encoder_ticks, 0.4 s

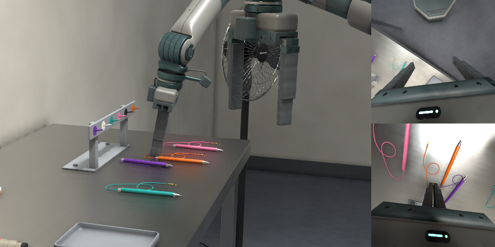R joints -45 119 12 103 93 -47 66, 544 -568 16, 14 -10 -98, 58 81 0, 4. L joints 99 2 -83 80 -82 99 -101, 595 -98 216, 0 0 -100, 0 100 0, 128. Torso joints 683. Camera 1235 735 434, -50 -84 -23, -86 51 2
1541,3400,2184,3224,3105,1516,2802,4,3179,2074,1101,2956,1115,3170,895,128,683

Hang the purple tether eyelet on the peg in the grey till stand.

1579,3394,2157,3268,3025,1524,2875,13,3179,2074,1101,2957,1115,3170,895,128,683
